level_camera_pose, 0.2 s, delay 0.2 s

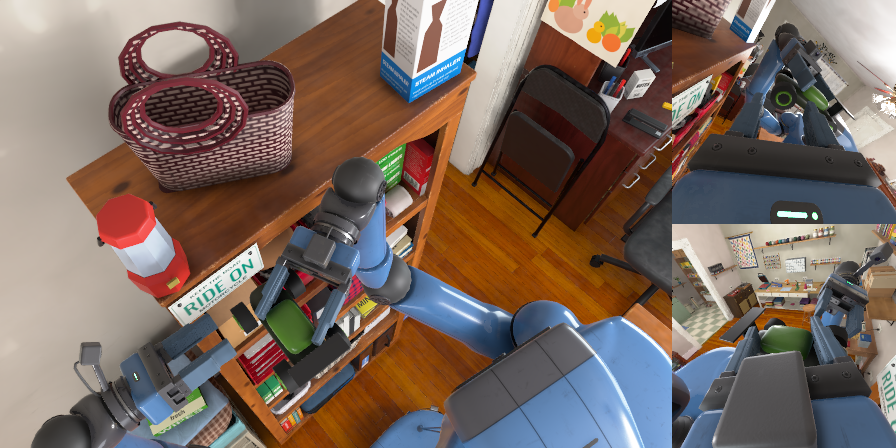R -72 689 233, -42 14 -90, -91 -2 42, 73. L -179 723 222, 78 0 62, 55 -46 -69, 57. Camera 2627, -1 87 48, 100 2 0
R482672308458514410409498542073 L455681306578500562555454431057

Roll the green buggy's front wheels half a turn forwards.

R482672308458514410409498542064 L461681310579501562555453431057
